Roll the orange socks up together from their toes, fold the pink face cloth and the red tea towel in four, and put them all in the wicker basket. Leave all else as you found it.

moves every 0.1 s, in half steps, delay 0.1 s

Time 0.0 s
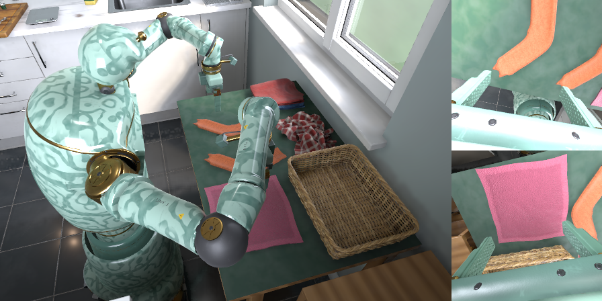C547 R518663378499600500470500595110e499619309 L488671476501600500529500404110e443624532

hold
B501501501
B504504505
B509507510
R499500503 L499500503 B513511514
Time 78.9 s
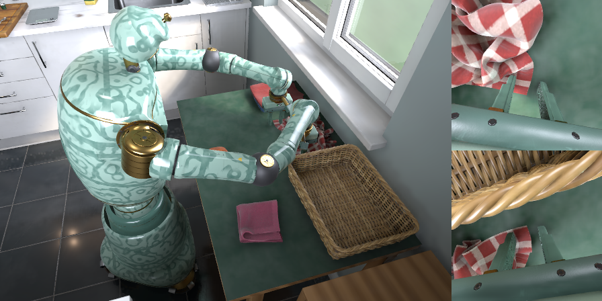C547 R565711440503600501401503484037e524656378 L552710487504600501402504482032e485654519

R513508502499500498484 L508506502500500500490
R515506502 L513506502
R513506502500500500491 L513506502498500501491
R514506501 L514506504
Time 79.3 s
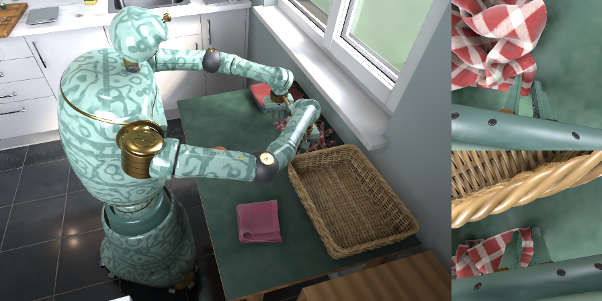C547 R567711441504600501401504484010e524656380 L553710488504600501402504482008e485654518

R512506500500500500495 L511506503500500500495
R514506501500500500495 L514506504
R512506500 L511506503
L508506502
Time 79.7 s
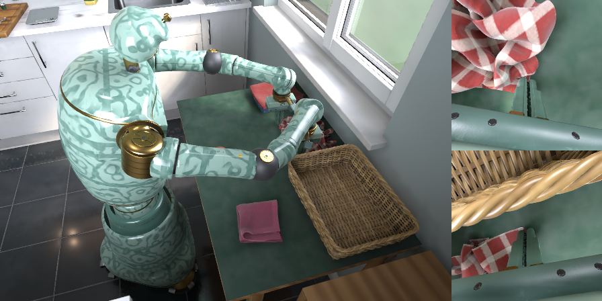C547 R569711441503600501401503484002e524656382 L555710488503600500402503482002e486654515

hold
hold
hold
R504496500501498497500 L504496502
R506482499 L504484502501498497500
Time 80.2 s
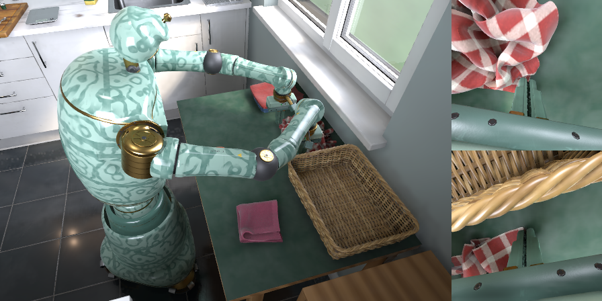C547 R569711441503600501401503484002e525655382 L556710488503600500402503482002e487654514

R504460500501500495500 L502466503501498495500
R500438500502500492500 L497446506502500492500
R501424497502498492500 L496430514502500492500
R502416496503498489500 L496420521503498489500
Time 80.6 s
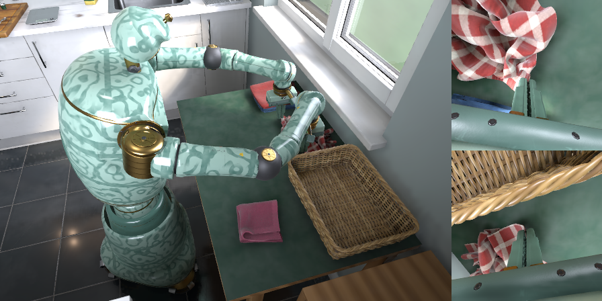C547 R570701441508600502402508484002e526651380 L556701489508600502402508482002e486651518

R504404495504498484500 L494408534505498485500
R503392494505498481500e503438470 L490396543505498481500
R502386492504496479500e502432471 L488388547504498479500
R501384490506496478500 L488384551504498479500
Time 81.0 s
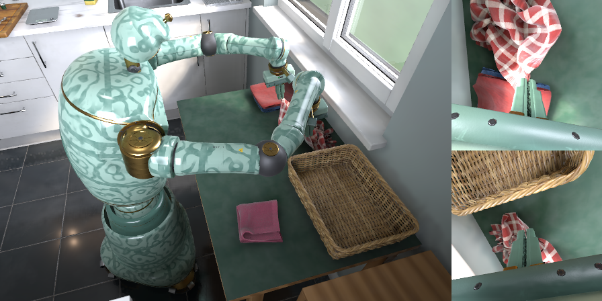C547 R571679439521598505404521482002e527640374 L555679497521598505404522481002e483641529

R503390489506496478500 L489390556505496481500
R505392488506498478500 L487392561507496480500
R505394488506498478500 L484396567507498477500
R506396487505496476500 L484398572506498475500
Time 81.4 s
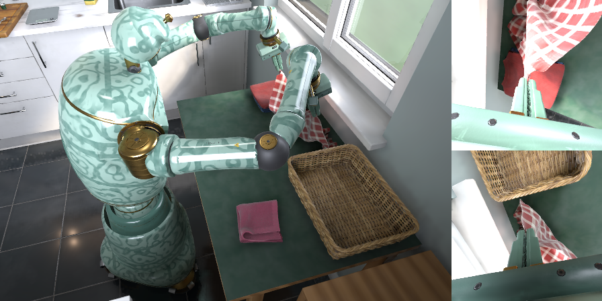C547 R572655437537592510409538481002e526627368 L552655510537592510410538480002e475630540

R505398488504496475500 L484398572505498476500
R505400485505498476500 L484400572505498476500
R504406486504498479500 L486406566506496478500
R503410489503498482500 L488410558505496481500
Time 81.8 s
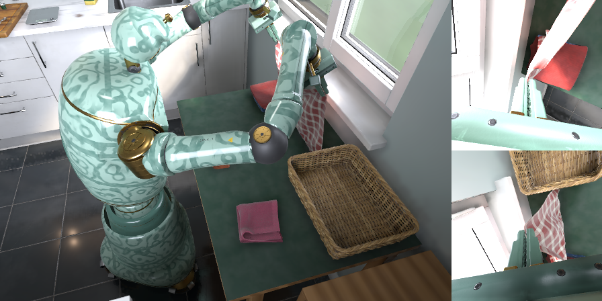C547 R574633434553584514418554481002e523617364 L549632526553584513419555480002e466624549

R502420492502498485500 L490422543504498486500
R501434495502498487500e484460496 L494436529503500489500
R502454496502500492500 L497452518502498492500
R500472496501500495500 L495470512501498495500
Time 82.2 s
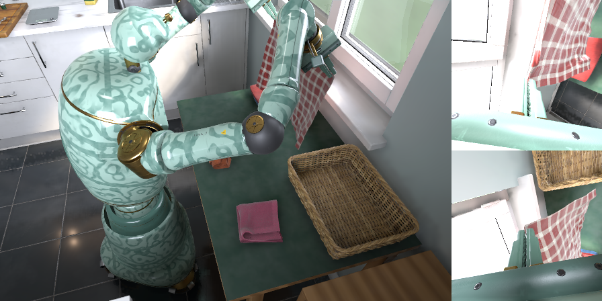C547 R574615433561577516425563480002e519607363 L547616535561577516425563480002e461617551

R501486497 L498486508
hold
hold
hold
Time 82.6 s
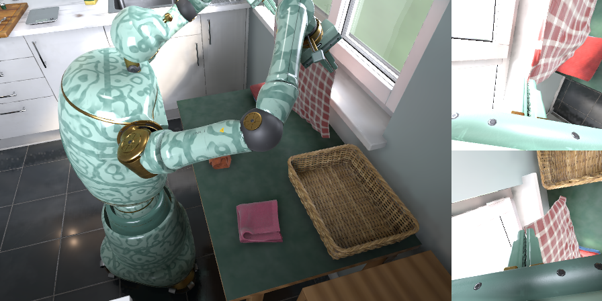C547 R574614433562576517426564480002e519606363 L547614536562577516426564480002e461617551

hold
hold
R492514495498502501500 L490512499
R482528492499502503500 L480528493501498502500
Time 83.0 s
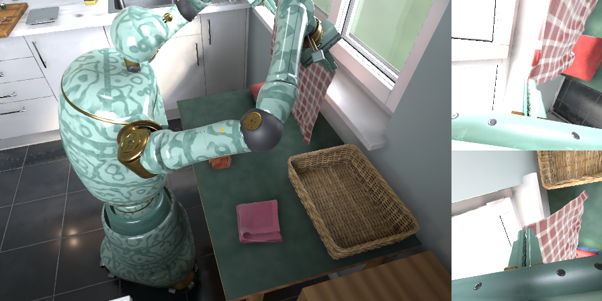C547 R574614433562576517426564480002e519606363 L547614536562577516426564481002e461617551

R462546490499502505500 L462548487499500505500
R443562487498500508500 L445562481498500508500
R424568482496500509500 L424568478497500511500
R410570477495502512500 L408568473498500515500
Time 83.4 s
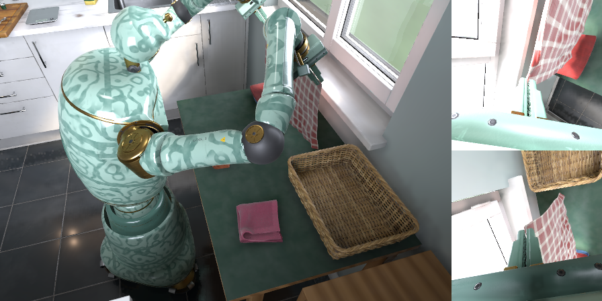C547 R564625431559579516424561480002e519610358 L538625533560579515424562480002e455621556

R399566474494500517500 L397566471495500519500
R395566472494500522500 L392566471493500523500
R392570471493500527500 L391570469492500530500
R395574472492500533500 L394572470492500533500
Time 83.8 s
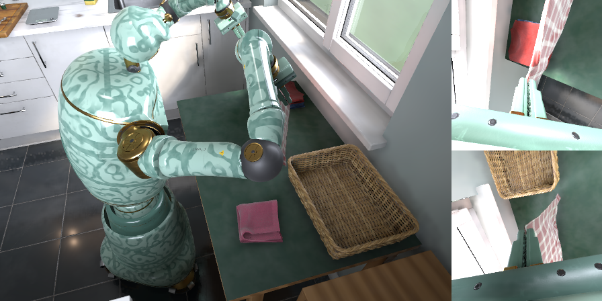C547 R543639425549586513417551478002e518615350 L516639527549586512417551478002e442623564

R397580471490500538500 L395578472490498538500
R399582471488500542500 L398580472488500542500
R403582474487500545500 L402580472487500545500
R406578474486500548500 L403576474486500548500
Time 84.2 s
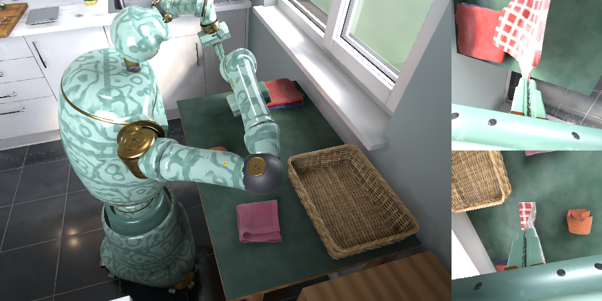C547 R521656420523597507406524475002e519622347 L494656521524597506406524475002e433625567

R409570475486500550500 L406570474488500551500
R413562475486500550500 L411560476488500551500
R424550478486500543500 L422548479489500544500
R433538481489500537500 L433536481489500537500
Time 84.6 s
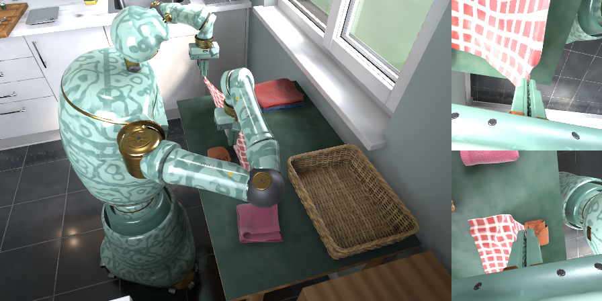C547 R500671414485599496405484475002e521638348 L473671515485599496404485475002e430628568

R451524487494500525500 L451522487492500526500
R469512491495500515500 L469512491496500516500
R485504495498500508500 L484506496
L495502499
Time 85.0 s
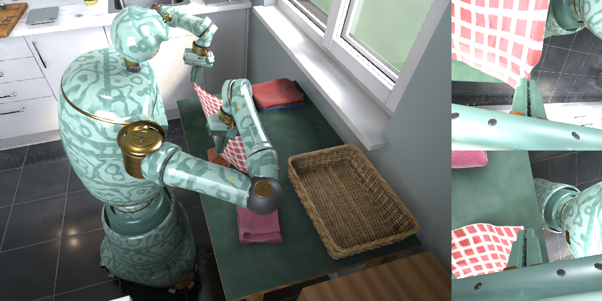C547 R493675412472596493407471475002e521643348 L466675513472596493407471476002e430629568

hold
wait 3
R497500499
hold
hold
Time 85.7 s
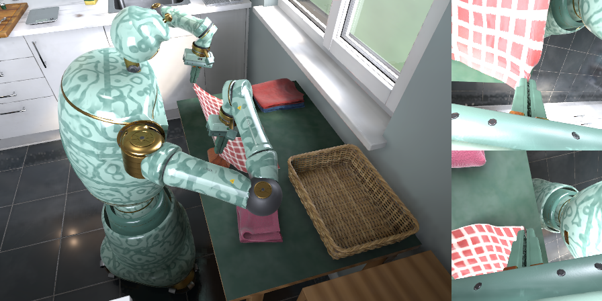C547 R492675412472596493408471475002e521643348 L466675513472596493407471476002e430630568

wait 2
R509504504500502496500 L511502507501500497500
R521508511502502492500 L527508514502502492500
R533514520504504486500 L548516523505504485500
R548518525504506479500 L564518530506506478500
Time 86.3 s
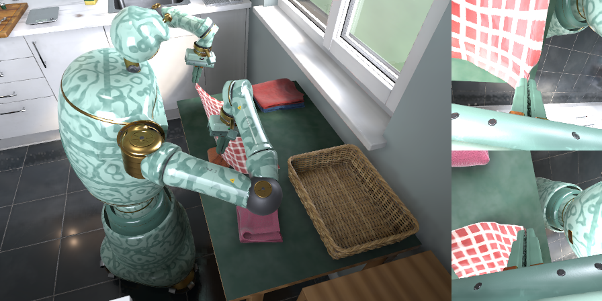C547 R496676414476597494406475476002e521643349 L470676515476597494406475477002e431631568

R563518528505506474500 L579518532505506474500
R572514527507504473500 L587518532507504473500
R580518525506502475500 L591522528507502473500
R585528522505502476500 L590528523506502475500
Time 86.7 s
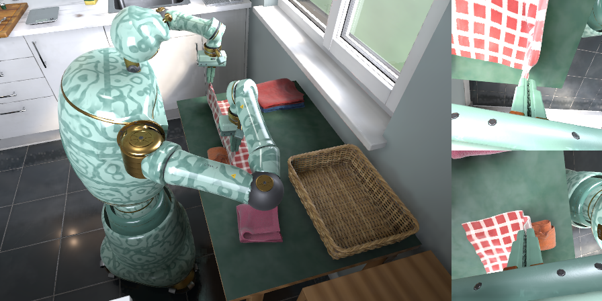C547 R510681420494600499402493479002e522641350 L488681522493600498402493479002e436636567

R582542517505500481500 L584542520505500481500
R576554515504500484500 L576554518504500484500
R568560513504500486500 L566560514502500485500
R561562513502500487500 L561562513502500485500
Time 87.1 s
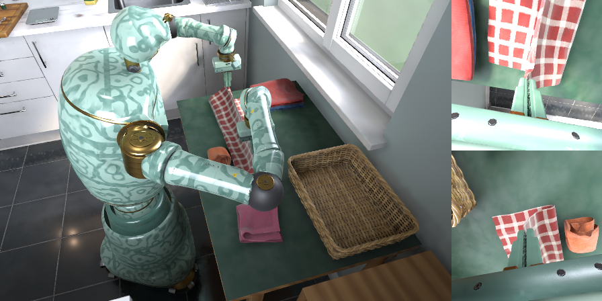C547 R525689423505600501402505480002e522644351 L504689526505600501402505479002e441641565

R550558510502500487500 L550558510504500486500
R542552508503500489500 L542552508503500489500
R534544506502500492500 L532544507502500492500
R525534504501500495500 L524534505500500493500
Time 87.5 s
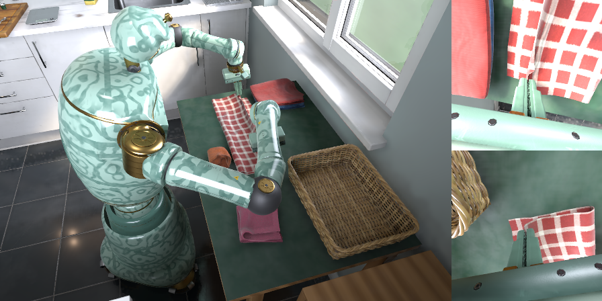C547 R537702426513599503403514480002e522650352 L515702528513599503403513480002e445650563

R515524502501500495500 L516524504501500495500
R508516502 L510514501
L504506500501500497500
hold
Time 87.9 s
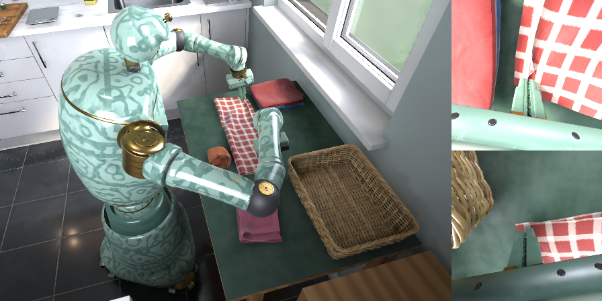C547 R541708427517599503404517480002e521654353 L520708529516599504403516480002e447653561

hold
R502498499500500500504 L500498500500500500505
R503498501500500500510 L501498502500500500511
R503498501 L503498501
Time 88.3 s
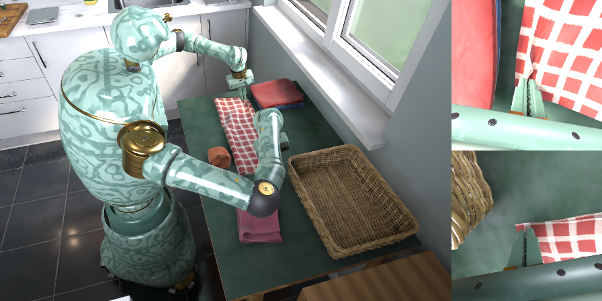C547 R541708427517599503404517480002e521654353 L520708529517599504404517480004e447654561

R507498500500500500506 L507498500500500500505
R515494502 L518492503
R523486507500498500500 L525484504
R525468515498492501500 L525468495499492498500
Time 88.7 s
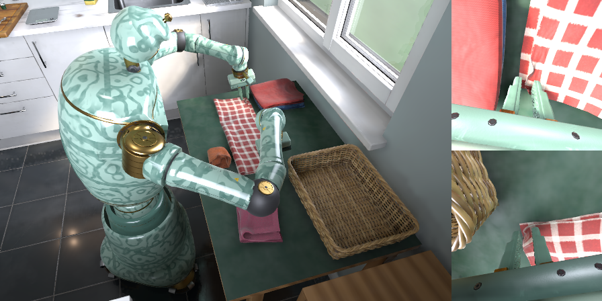C547 R544708427517599503404517480018e522653354 L522708530517599503404517480018e448653561

R521452527498480504510 L518450483497480499510
R505444548493460509500 L498442457494460501500
R489444564491440512510 L479444433491442501511
R481456578490426515500 L467460413489426502500
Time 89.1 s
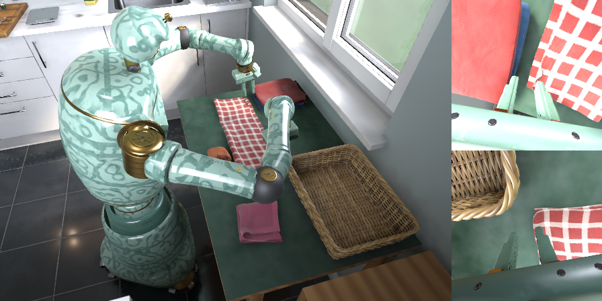C547 R548699434512599503408513463028e525647361 L525698525516599503408516464028e453648559

R475474584491418517506 L459478399488416503505
R473490588495414519500 L457492393488414503500
R474496585500416519500 L456498394488414503500
R475500587502416520500 L455502392488412503500
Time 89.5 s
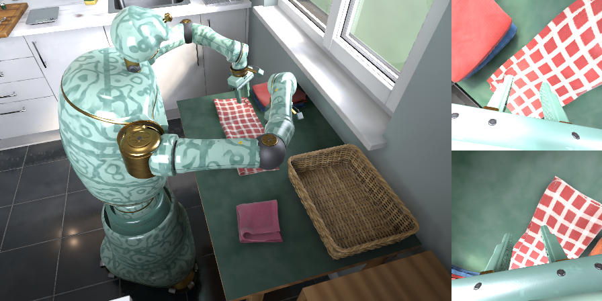C547 R543693452498600500445499417044e526639381 L517693504513599504445510417044e460640555

R473508584504422519500 L458504397489418502500
R475518580505432516500 L460514405490430503500
R479524571505446513500 L467522420492448502500
R485524553505462509500 L474522441496466500500
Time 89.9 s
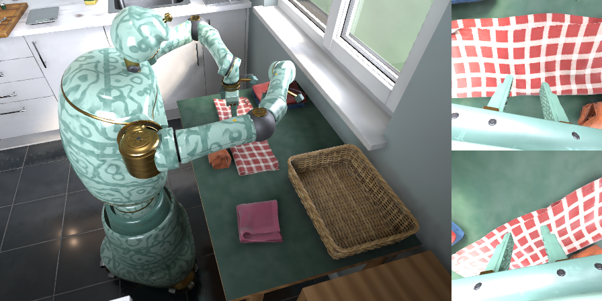C547 R538695471484599497501497400044e522637404 L508694482510599503503503400044e471633545

R490520534505478504500 L484516461497480499500
R495510515503490501500 L491508480
R498504504
L500500500498500501500
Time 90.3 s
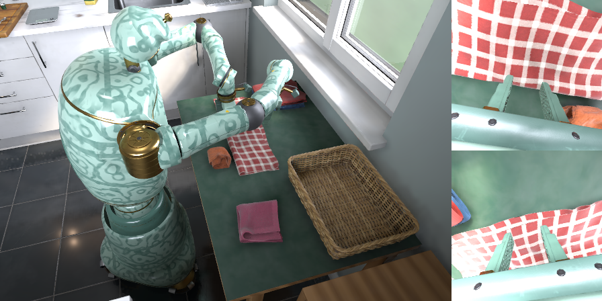C547 R536699479480598496521500402044e516639416 L504698473509600502521500402044e476633539

hold
hold
R500504500 L497502499
R497526502 L495522499
